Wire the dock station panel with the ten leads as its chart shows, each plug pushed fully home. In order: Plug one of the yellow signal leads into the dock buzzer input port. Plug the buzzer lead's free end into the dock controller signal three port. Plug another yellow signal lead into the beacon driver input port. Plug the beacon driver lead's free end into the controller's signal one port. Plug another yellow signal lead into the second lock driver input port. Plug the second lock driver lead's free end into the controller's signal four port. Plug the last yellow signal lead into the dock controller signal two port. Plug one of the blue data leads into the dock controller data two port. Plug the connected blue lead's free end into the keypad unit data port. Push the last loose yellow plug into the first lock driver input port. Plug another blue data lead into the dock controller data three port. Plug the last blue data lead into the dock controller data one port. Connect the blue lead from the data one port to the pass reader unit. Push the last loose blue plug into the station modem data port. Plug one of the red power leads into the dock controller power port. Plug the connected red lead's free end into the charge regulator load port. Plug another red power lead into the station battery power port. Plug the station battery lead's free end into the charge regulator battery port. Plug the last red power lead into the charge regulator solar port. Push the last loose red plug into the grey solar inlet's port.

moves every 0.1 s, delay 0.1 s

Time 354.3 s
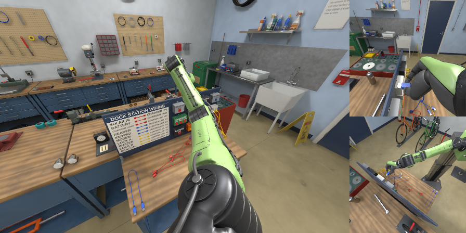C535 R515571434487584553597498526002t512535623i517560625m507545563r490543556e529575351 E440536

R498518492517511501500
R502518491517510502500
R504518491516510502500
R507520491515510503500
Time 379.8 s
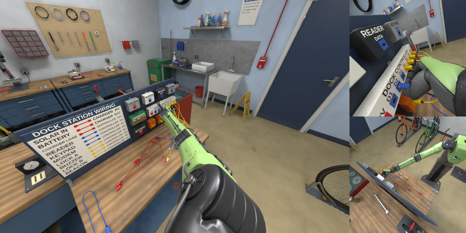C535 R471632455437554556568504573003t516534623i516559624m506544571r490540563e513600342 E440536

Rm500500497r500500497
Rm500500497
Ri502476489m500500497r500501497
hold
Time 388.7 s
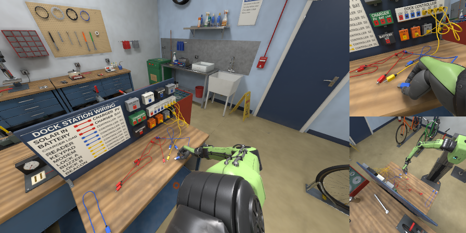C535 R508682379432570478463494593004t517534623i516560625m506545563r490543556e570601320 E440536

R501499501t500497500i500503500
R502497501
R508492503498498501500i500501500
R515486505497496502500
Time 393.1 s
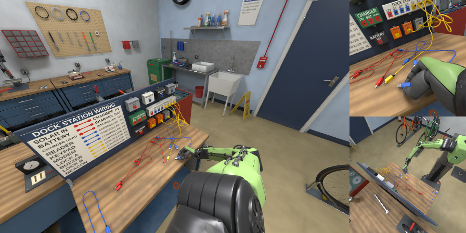C535 R508683379427565477474504596000t514536623i517558625m507544563r490543556e570602319 E440536

Rt503517494i503482493m500500502r500499502
Rt502502499i501497498m500500504r500499505
Rt501492501i499507500m499500507r500498509
Rt501490501i499508500m499499505r500498509
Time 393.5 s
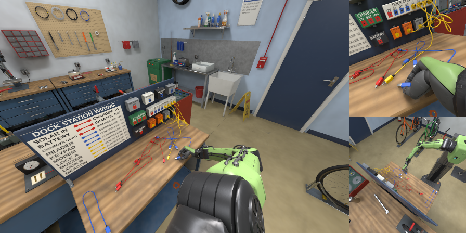C535 R508683379427565477474504596001t514536623i516559625m507544565r490542558e570602319 E440536

Rt500490501i499508501m500500503r500499505
Rt500495501i499508502m500500502
Rt500499500i499507501m500500502
Rt500501500i499507501m500500502
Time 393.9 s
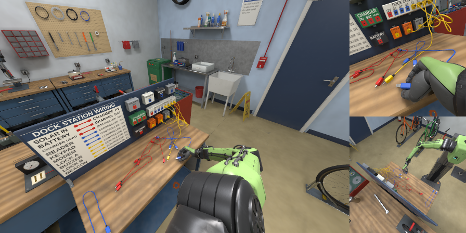C535 R508683379427565477474504596014t515525624i516565625m506544570r490540566e570602319 E440536

Rm500500502
Rm500500502
hold
Ri498505501m500500501
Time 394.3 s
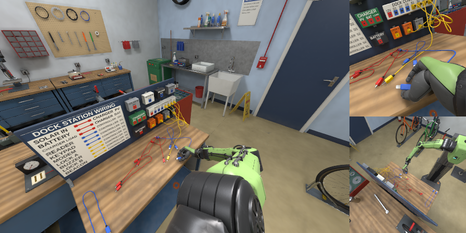C535 R508683379427565477474504596014t515526624i516567625m506544573r490540566e570602319 E440536

Rt500502500i499501501m500500501
R500501499502498500500t501507499i500496500m499500500
R501501498504497501500t501515496i501487496m500500497r500500497
R501501498503497501500t502522493i503479493
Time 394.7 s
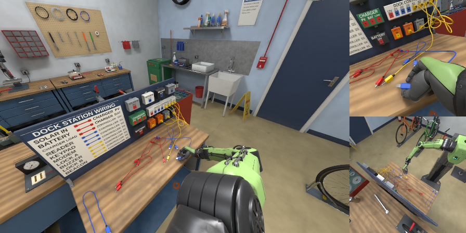C535 R508683379428565478472502596010t515530624i516566625m506544574r490540566e570602319 E440536

Rt502523491i504477491m500500497r500500497
Rt501514495i502486495m500500497r500500497
Rt500506498i500493498m500500497
Rm500500497r500500497
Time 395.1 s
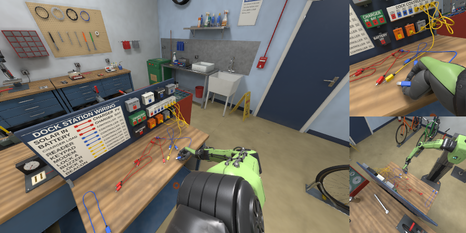C535 R508684378427565478471500596001t516536622i517560624m506544569r490540561e570604318 E440536

Rt500507498m500500497r500501497
Rt500508498i501492498m500500497
Rm500500497r500501497
Rt500511497i501489496r500501498
Rt501515495i502484494m500501498
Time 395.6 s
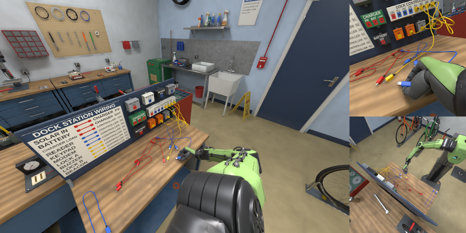C535 R508684378427565478470500596002t516536623i516561625m506544565r490541558e570603318 E440536

Rt501516495r500501499
Rt501516494i503484494
Ri503483494
Rt501516494
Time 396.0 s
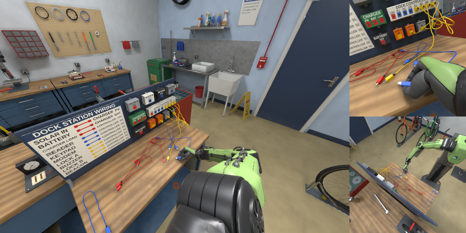C535 R508684378427565478470500596001t516536623i516560624m506545563r490543556e570603318 E440536

hold
R500498500
R501488502498497502500t501517494i503482493
R503476503496493504500
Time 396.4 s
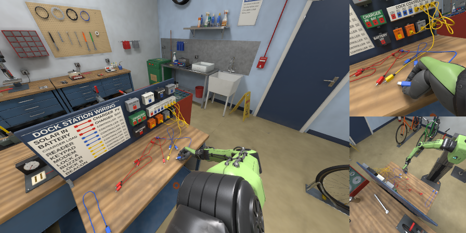C535 R509683378427565477470500595001t516537623i516560625m506545563r490543556e570603318 E440536

R507466500493488506500
R512460495490485507500
R519463490489485508500t502522491i504477490
R524469485490486509500t503526489i505473488
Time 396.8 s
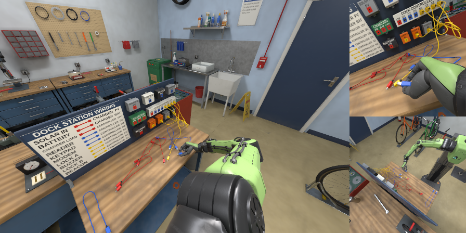C535 R512670377428556460455506589001t516537623i516560625m506545563r490543556e571594325 E440536

R531475480491488510500t504529486i506470485
R536479476491490510500t504533483i507466482
R541485472493492509500t505536479i508463478
R545490469494493507500t505538477i508462476
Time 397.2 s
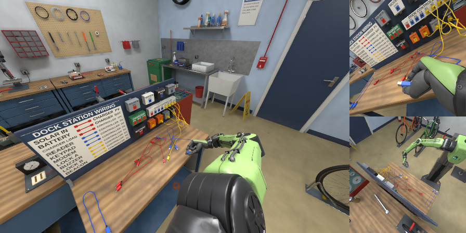C535 R525658369430540440439511579000t516537623i516560625m506545563r490543556e571591326 E440536

R547495467496495504500t505537478
R547498465497496502500i508461476
R546498465497497501500
R546498465498498499500
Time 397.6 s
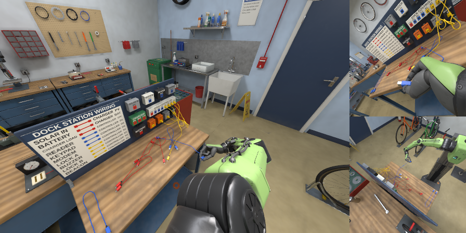C535 R545655355433531433433511573000t516539623i516560625m506545563r490543556e575593321 E440536

R545498465499498498500
R544497465499499497500t505534481i508463478
R544496465500499496500i508462477
R542495465500499496500i508463478m500500499r500501500
